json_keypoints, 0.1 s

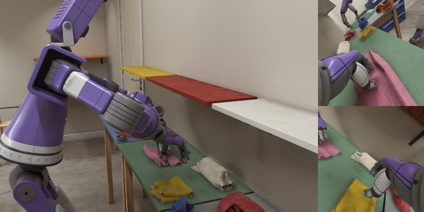R 445 -189 113, 10 1 -99, 98 14 10, 51, tips 16 14 124, 21 79 125, 4 80 125, -12 80 122. L 497 141 16, 0 1 -100, 4 100 1, 33, tips 15 -23 124, 21 -72 126, 4 -70 125, -13 -69 121. Base. Camera 17 -1287 605, 31 93 -22, 95 -32 -2
{"right": {"points": [432.5, -190.4, 232.7, 410.1, -194.0, 109.7, 479.7, -184.1, 117.1], "thumb": [15.6, 13.7, 124.1], "index": [21.1, 79.0, 125.3], "middle": [3.6, 79.6, 125.2], "ring": [-12.4, 79.6, 121.7]}, "left": {"points": [497.6, 139.9, 136.1, 498.2, 167.8, 16.4, 496.2, 114.6, 15.8], "thumb": [14.8, -22.7, 124.3], "index": [21.0, -71.6, 125.7], "middle": [4.1, -70.3, 125.2], "ring": [-12.7, -69.3, 121.3]}, "base": [0.0, 0.0, 0.000]}

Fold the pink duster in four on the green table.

{"right": {"points": [432.8, -190.0, 233.0, 410.5, -193.6, 110.0, 479.9, -183.8, 117.3], "thumb": [15.4, 13.4, 124.1], "index": [21.1, 78.4, 125.1]}, "left": {"points": [497.3, 140.7, 133.1, 497.8, 164.1, 13.6, 496.2, 122.1, 12.8], "thumb": [15.8, -32.7, 122.3], "index": [21.0, -63.6, 123.7], "middle": [4.1, -67.3, 124.2], "ring": [-12.7, -65.3, 121.3]}, "base": [-0.1, 0.1, 0.000]}
